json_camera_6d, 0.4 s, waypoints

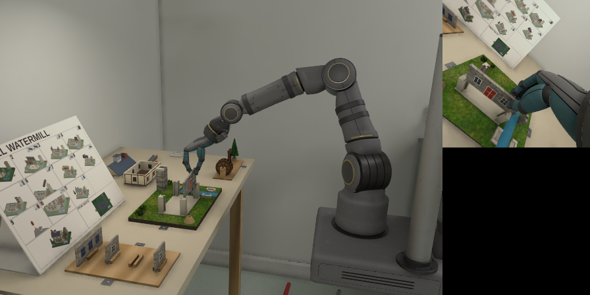R -83 72 1295, -5 98 20, -97 -9 20, 0, tips 12 33 105, 20 46 106, 5 46 105. Base. Camera 566, 1 -95 -30
{"arm": {"position": [-0.083, 0.072, 1.295], "rotation": [-0.219, 0.183, -0.958, -0.974, -0.093, 0.205], "gripper": 0.000, "thumb": [0.012, 0.033, 0.105], "index": [0.020, 0.046, 0.106], "middle": [0.005, 0.046, 0.105]}, "base": [0.000, 0.000, 0.000]}

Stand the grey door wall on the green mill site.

{"arm": {"position": [-0.083, 0.077, 1.296], "rotation": [-0.217, 0.138, -0.966, -0.974, -0.094, 0.206], "gripper": 0.001, "thumb": [0.012, 0.045, 0.101], "index": [0.018, 0.039, 0.103], "middle": [0.005, 0.040, 0.102]}, "base": [0.000, 0.000, 0.000]}
